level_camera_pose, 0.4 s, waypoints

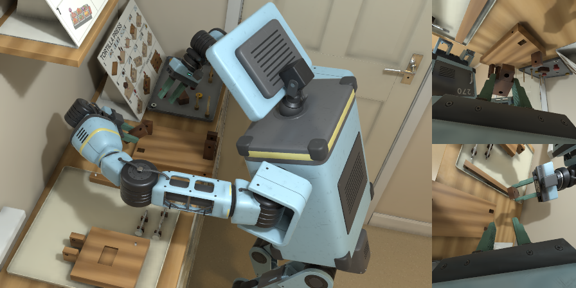R -44 1123 1319, -52 77 -36, -72 -63 -30, 36. L -145 1199 1214, 67 66 35, -37 -11 92, 35. Base. Camera 1380, 7 71 70, 99 -10 0
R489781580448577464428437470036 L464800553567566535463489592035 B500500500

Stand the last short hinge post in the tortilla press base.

L475794565576545546439526575025
